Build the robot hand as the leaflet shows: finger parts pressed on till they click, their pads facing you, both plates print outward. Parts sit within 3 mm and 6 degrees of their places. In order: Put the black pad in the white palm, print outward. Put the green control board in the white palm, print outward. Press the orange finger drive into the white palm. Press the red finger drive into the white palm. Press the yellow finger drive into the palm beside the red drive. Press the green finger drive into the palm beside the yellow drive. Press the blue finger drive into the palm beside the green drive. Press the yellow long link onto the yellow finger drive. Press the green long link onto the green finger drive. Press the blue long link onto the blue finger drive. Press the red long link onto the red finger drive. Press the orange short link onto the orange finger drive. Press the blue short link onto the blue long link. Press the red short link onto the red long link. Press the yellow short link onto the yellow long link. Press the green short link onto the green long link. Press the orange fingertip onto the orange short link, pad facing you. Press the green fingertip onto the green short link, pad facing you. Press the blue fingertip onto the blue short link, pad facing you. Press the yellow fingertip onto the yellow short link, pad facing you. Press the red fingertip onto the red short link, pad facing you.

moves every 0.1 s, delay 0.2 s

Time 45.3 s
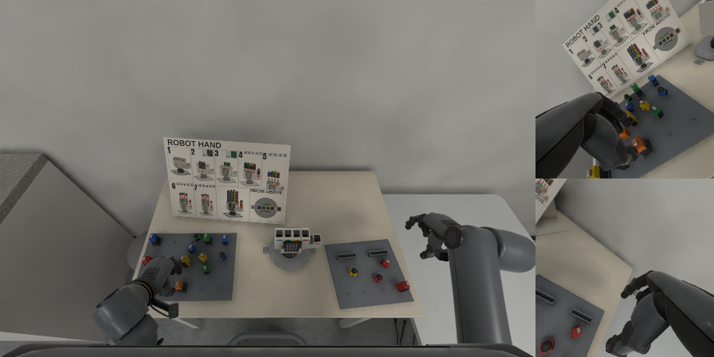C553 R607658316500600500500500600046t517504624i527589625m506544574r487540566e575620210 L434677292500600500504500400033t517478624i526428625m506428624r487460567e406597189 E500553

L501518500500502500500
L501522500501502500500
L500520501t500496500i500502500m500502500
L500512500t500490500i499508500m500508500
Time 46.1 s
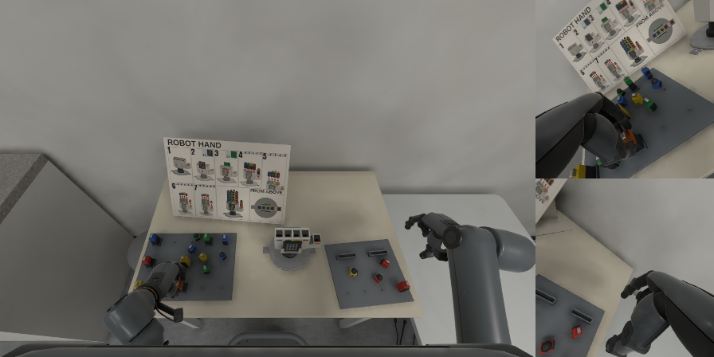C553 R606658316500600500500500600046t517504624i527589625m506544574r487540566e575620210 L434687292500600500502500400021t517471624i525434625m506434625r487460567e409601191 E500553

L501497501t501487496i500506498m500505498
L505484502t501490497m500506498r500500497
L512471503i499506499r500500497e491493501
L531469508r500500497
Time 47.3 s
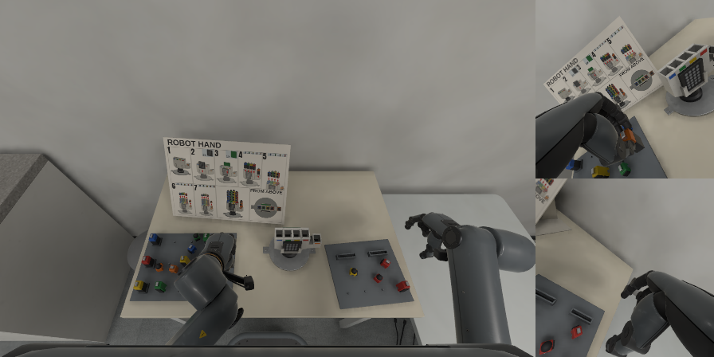C553 R607658316500600500500500600046t517504624i527589625m506544574r487540566e575620210 L480663305500600501501501400018t517469623i525435625m506435624r487460558e429619207 E500553

L561477517500501499500r500499499e516515561
L559477517e512509572
R499500500 L558478517500501500500e517502576
L559480517e530496565
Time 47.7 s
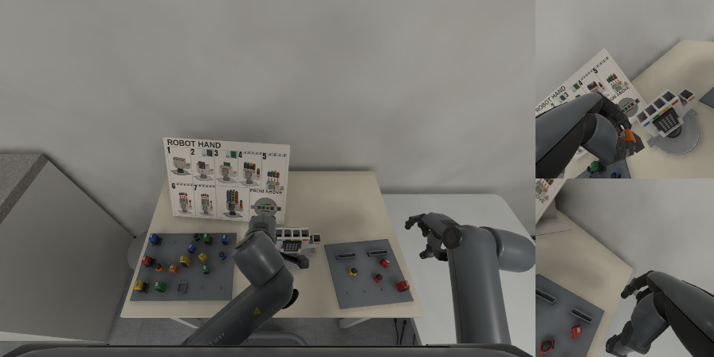C553 R606658316500600500500500600046t517504624i527589625m506544574r487540566e575620210 L509651314500600501499501400018t517469623i525435625m506435624r487458557e438626232 E500553

L559484517e543492545
L558499515500501499500e538488539
L550515513e523485543
L528529509501501499500e505487536
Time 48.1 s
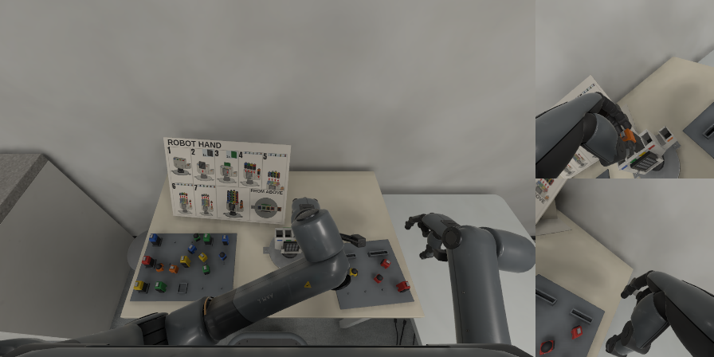C553 R606658316500600500500500600046t517504624i527589625m506544574r487540566e574620210 L534649321499600501498501400018t517469623i525435625m506435624r487458557e453622256 E500553

L509535505e495493518
L499525501e494499505
L498509499
hold
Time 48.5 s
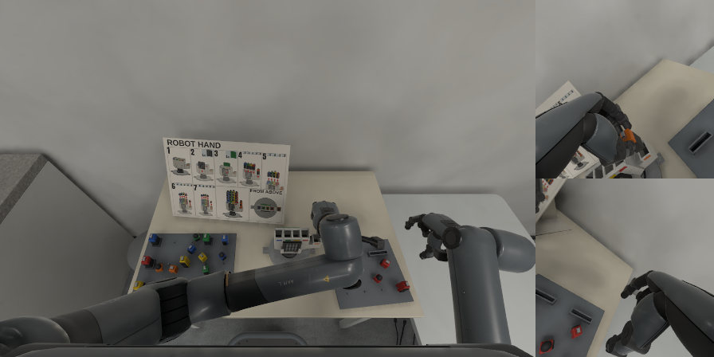C553 R607658315500600500500500600046t517504624i527589625m506544574r487540566e575620209 L540659323500600502498502400018t517469623i525435625m506435624r487458557e455619265 E500553

hold
L497503500
L495505501500499499500
L496506500
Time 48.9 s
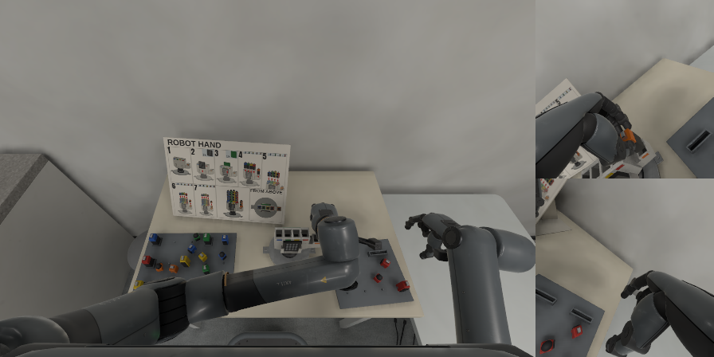C553 R606658316500600500500500600046t517504624i527589625m506544574r487540566e574620210 L539660323500600502498502400018t517469623i525435625m506435624r487458557e454619265 E500553

L498505500
L500505500
L500505500
L500505500
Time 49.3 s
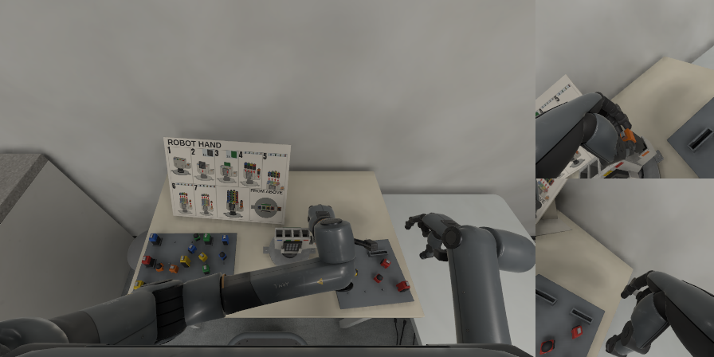C553 R606658316500600500500500600046t517504624i527589625m506544574r487540566e575620210 L538663323501600502499502400018t517469623i525435625m506435624r487458557e453619265 E500553

L500505500
L500505500
L499505499
hold
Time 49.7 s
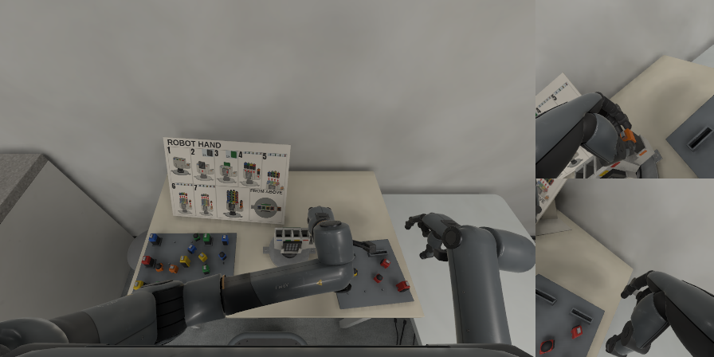C553 R606658316500600500500500600046t517504624i527589625m506544574r487540566e575620210 L538665323501600502498502400018t517469623i525435625m506435624r487458557e453619264 E500553

L500501500
hold
hold
L500504500t501487497i499508498m500507498r500499500
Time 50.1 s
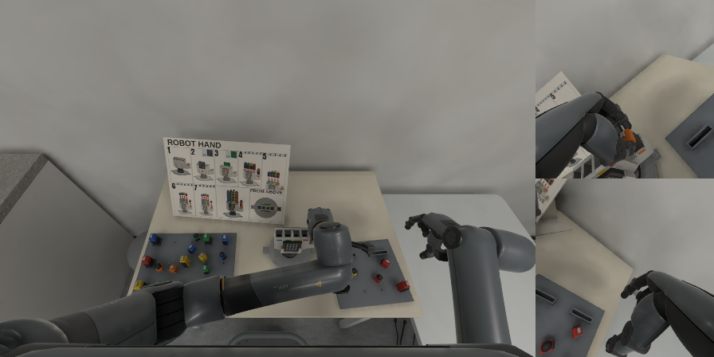C553 R606658316500600500500500600046t517504624i527589625m506544574r487540566e575620210 L538666323501600502498502400018t517469623i525435625m506435624r487458557e453620264 E500553

L500509500t502479493i499512496m500511496
L500511500t502476491i499513495m500512495
L500511500t503474490i499514495m500513495
L500509500
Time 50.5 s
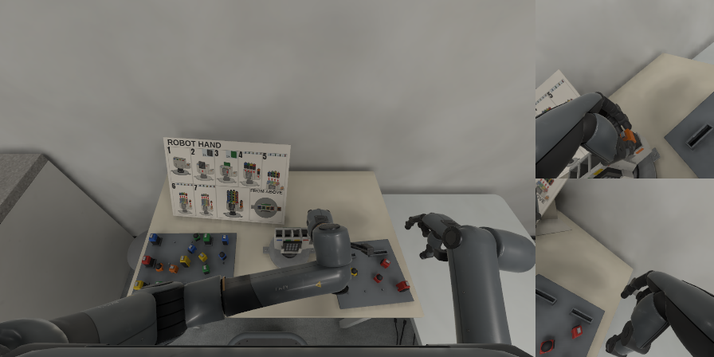C553 R606658316500600500500500600046t517504624i527589625m506544574r487540566e575620210 L538669323501600502499502400016t516469623i525436624m506436624r486457557e453620264 E500553

L499508500
L499507500
L499508500
L499510500
